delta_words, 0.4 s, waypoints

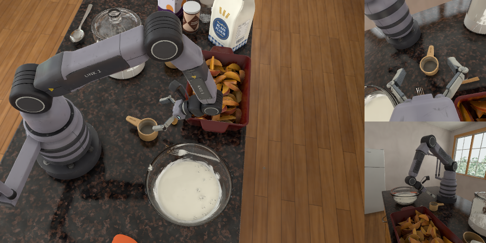R -58 842 549, -81 57 14, 17 0 99, 92. Camera 973, 2 85 53, 100 -3 0

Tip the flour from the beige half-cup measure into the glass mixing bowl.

done
